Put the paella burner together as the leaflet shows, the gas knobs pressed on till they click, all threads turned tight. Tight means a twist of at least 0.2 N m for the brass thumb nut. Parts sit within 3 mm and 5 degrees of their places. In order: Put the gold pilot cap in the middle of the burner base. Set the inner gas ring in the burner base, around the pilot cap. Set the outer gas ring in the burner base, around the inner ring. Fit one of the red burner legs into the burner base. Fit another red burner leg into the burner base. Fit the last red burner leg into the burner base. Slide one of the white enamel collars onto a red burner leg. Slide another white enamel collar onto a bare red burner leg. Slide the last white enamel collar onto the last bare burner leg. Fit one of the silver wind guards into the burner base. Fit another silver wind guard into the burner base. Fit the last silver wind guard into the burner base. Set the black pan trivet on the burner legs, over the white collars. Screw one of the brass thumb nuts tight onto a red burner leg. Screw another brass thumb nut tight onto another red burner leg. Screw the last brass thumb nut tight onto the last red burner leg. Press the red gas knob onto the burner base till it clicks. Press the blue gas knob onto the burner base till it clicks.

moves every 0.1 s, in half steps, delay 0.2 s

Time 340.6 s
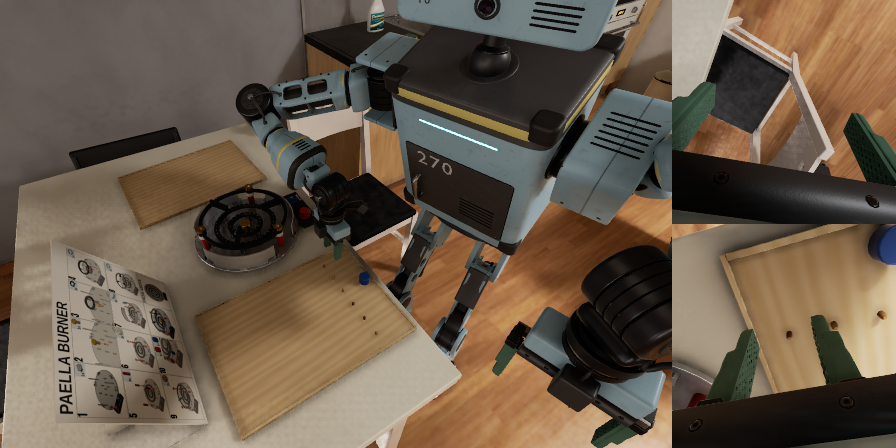C545 R499690416500600501552501415046e450609473 L565619293500600500572501431110e637545316

R573506451499490498500
R549502466500494500500
R526502485500496500500
R509500496
hold
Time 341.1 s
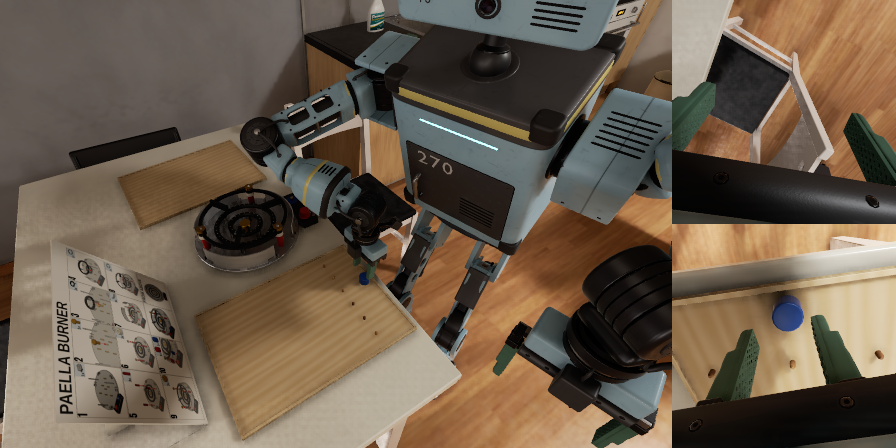C545 R518692402500600501560501420046e456617444 L565619293500600500572501431110e637545316

R500500500
hold
R500510500
R497522499
R498530501
R498534501
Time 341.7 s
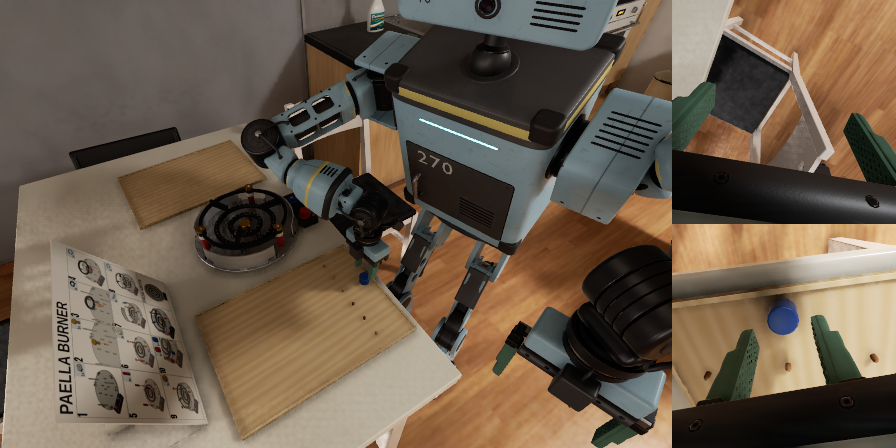C545 R518692402500600501561501421046e457618443 L565619293500600500572501431110e637545316

R500530500
R500526500e504508499
R500516500e502502499
hold
hold
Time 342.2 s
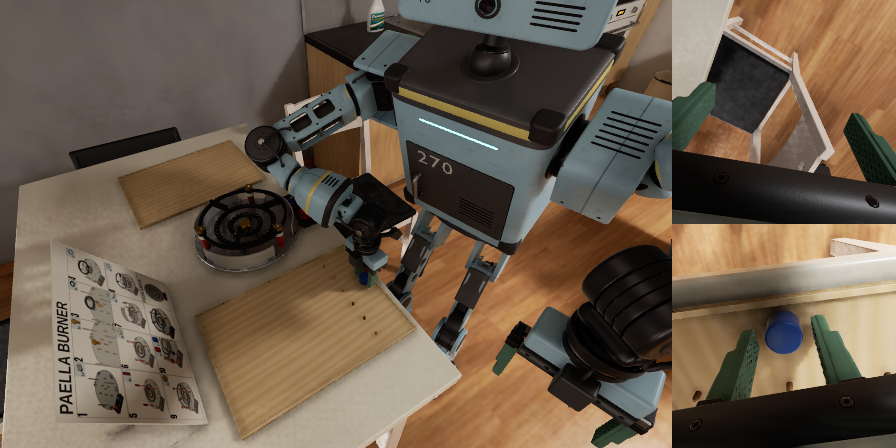C545 R518701402500600501561501421046e458622444 L565618293500600500572501431110e637545316

R500500500499500498460
R500500500500500500460
R500500500500500500460
hold
hold
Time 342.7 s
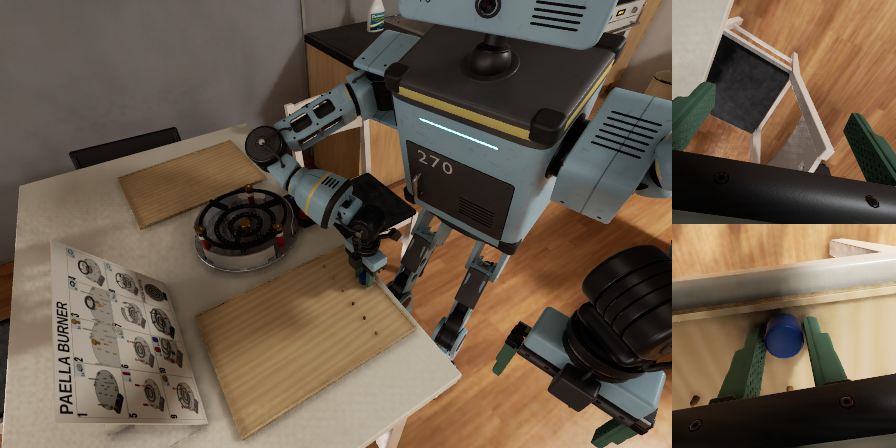C545 R518701402500600501561500421029e458622444 L565619293500600500572501431110e637545316

hold
R495478503
R487460509
R457462532
R425472557e461454595
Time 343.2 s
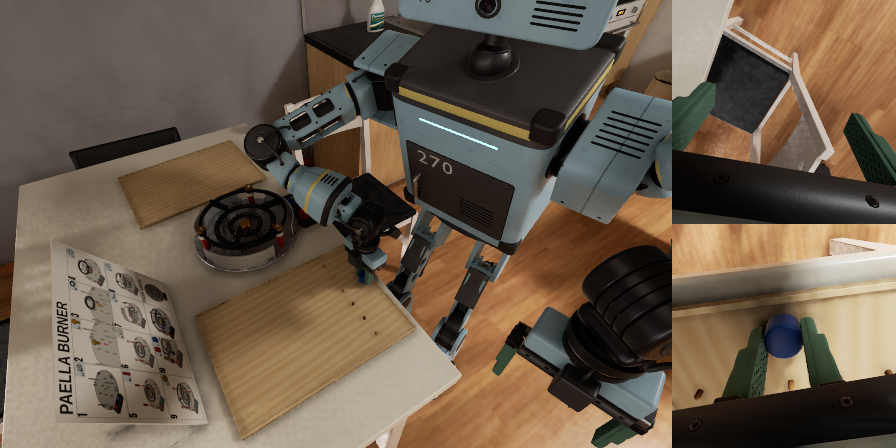C545 R517698402500600500561500421029e458621444 L565619293500600501572501431110e637545316

R411476572e464448620
R411480579e478450632
R415482584e493452641
R418480586e510456644
R423482592e527460647
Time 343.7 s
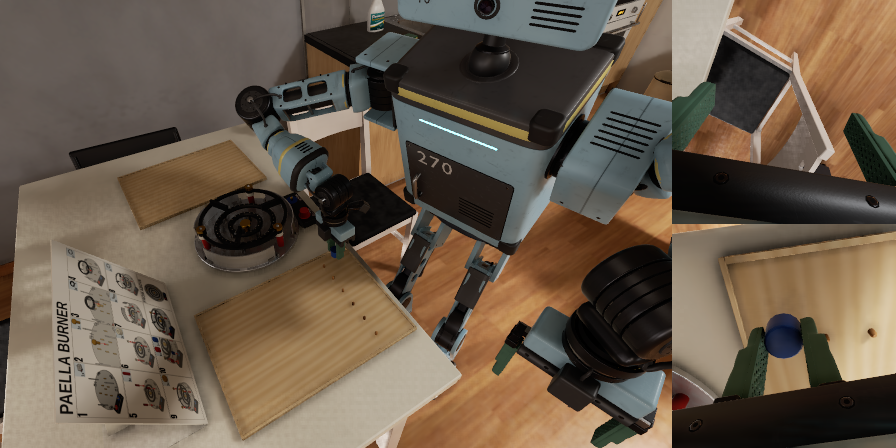C545 R496691420501600500561500421029e450609471 L565618293500600500572501431110e637545316

R426482597
R430480600
R436480601
R441480604
R446482608
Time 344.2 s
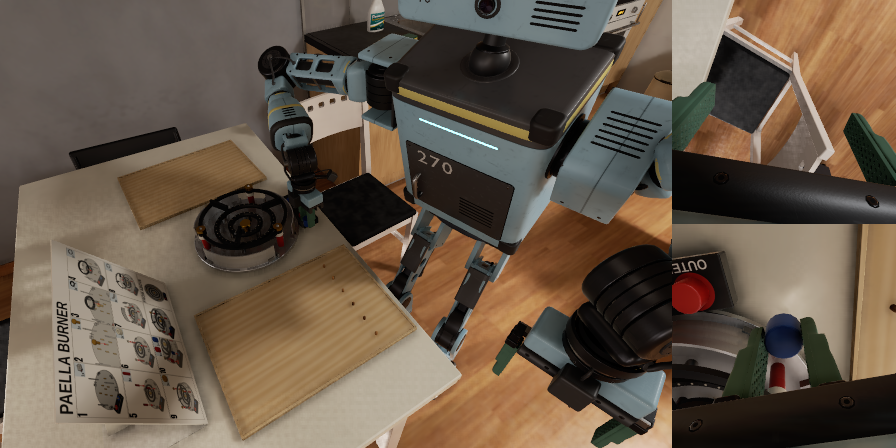C545 R476685447501600500561499421029e460599512 L565619293500600501572501431110e637545316

R454482612e606486597
R460486611e604490579
R468510598e576490550
R474536579e540490523
R485548545e509496506
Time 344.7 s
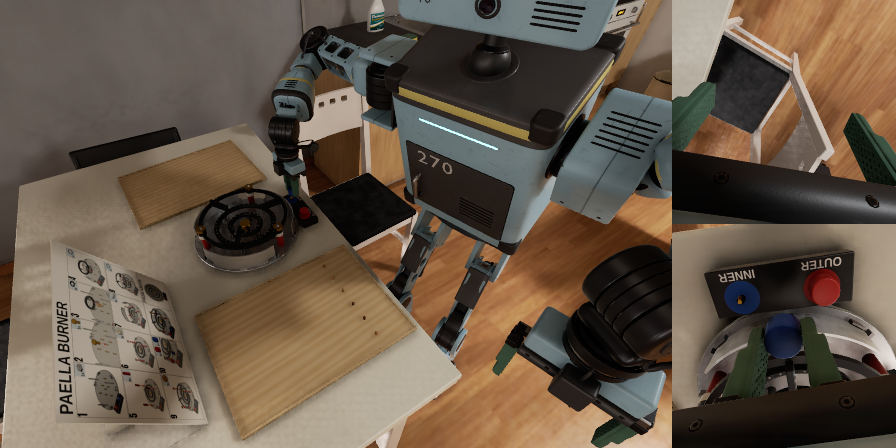C545 R463681478501600500560499420029e488594541 L566618293499600501572501431110e637545316

R494544516e491508494
R499526503e488504494
hold
hold
hold
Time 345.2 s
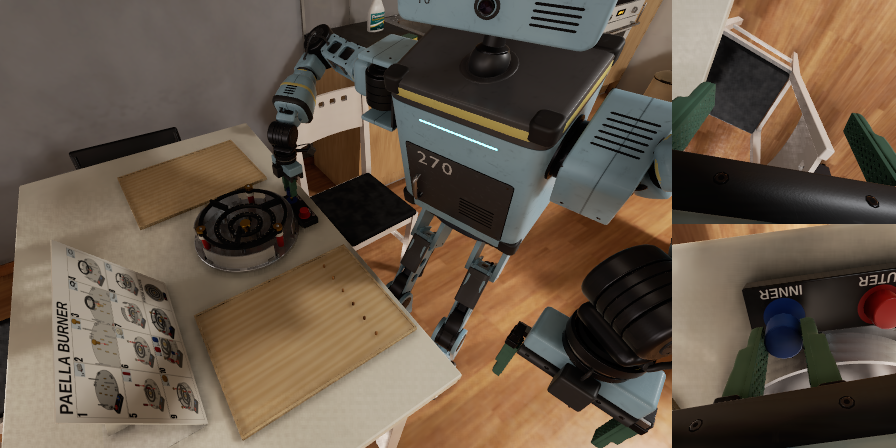C545 R461690486500600501561500421029e491593543 L565618293500600500572501431110e637545316

hold
hold
R499500498
hold
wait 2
R502502499
